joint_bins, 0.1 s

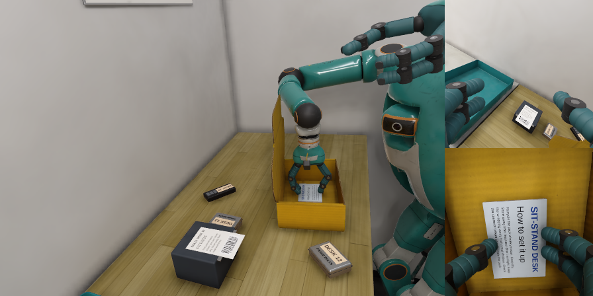R joints 96 37 -80 110 82 -83 108, 382 -5 25, 0 0 -100, 97 -23 0, 48, tips 0 -33 146, 12 32 146, -12 32 146. L joints 35 84 52 142 -105 100 -28, 379 363 456, 95 6 -29, 13 -97 20, 76, tips 0 47 145, 12 -46 146, -12 -46 146. Torso joints 444. Base. Camera 554 785 522, 9 -92 -39, -99 -4 -13

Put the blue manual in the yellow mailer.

128 128 128 128 128 128 128 66 128 125 129 128 131 129 128 131 129 128 128 128 128 128 128 128 154 128 128 128 128 128 128 128 128 128 128 128 128 128
